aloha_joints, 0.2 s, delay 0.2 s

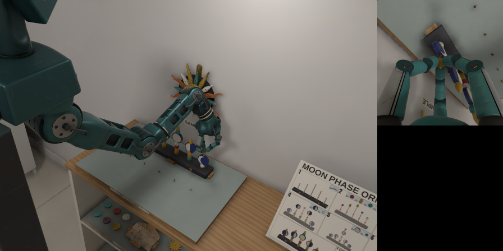R joints 12 43 72 -33 -91 -131, 605 -172 144, 0 0 -100, -36 93 0, 9, tips 0 -12 151, 12 7 151, -11 6 152. Torso joints 704. Base. Camera -302 -552 952, 72 37 -58, 50 -86 8
[0.207, 0.756, 1.259, -0.574, -1.587, -2.282, 0.06, 0.000, -0.012, 0.151, 0.012, 0.007, 0.151, -0.011, 0.006, 0.152, 0.704, 0.000, 0.000, 0.000]

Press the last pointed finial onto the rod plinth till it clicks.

[0.212, 0.747, 1.253, -0.572, -1.571, -2.276, 0.00, 0.000, 0.000, 0.145, -0.005, -0.003, 0.141, 0.006, -0.004, 0.141, 0.704, 0.000, 0.000, 0.000]
